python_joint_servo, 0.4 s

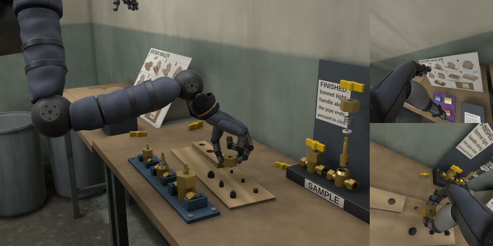R joints -22 17 55 103 20 -66 14, 244 -645 62, 0 0 -100, 52 -85 0, 28, tips 15 24 124, 23 67 125, 6 68 125, -9 40 60, -21 39 54. L joints 93 0 -73 79 54 -98 71, 581 -94 427, 0 0 -100, -100 0 0, 96, tips 15 12 123, 21 -106 124, 4 -106 125, -13 -107 122, -28 -104 102. Torso joints 853. Base. Camera -624 -1000 448, 83 47 -30, 48 -88 -3
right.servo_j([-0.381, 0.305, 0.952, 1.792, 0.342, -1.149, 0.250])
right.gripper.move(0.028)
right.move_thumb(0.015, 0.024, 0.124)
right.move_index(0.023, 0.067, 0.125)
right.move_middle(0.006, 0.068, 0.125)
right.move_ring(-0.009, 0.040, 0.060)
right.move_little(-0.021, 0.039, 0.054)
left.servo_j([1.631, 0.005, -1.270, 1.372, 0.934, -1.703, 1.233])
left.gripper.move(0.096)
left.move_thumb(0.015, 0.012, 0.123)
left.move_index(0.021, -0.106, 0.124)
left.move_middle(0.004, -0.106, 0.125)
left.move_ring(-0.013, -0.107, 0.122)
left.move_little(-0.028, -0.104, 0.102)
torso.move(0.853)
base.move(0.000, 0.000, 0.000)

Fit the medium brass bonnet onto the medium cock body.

right.servo_j([-0.666, 0.251, 1.013, 1.974, 0.812, -1.050, -0.112])
right.gripper.move(0.013)
right.move_thumb(0.017, 0.046, 0.118)
right.move_index(0.022, 0.054, 0.122)
right.move_middle(0.006, 0.058, 0.121)
right.move_ring(-0.010, 0.041, 0.057)
right.move_little(-0.021, 0.040, 0.052)
left.servo_j([1.631, 0.005, -1.270, 1.371, 0.934, -1.702, 1.232])
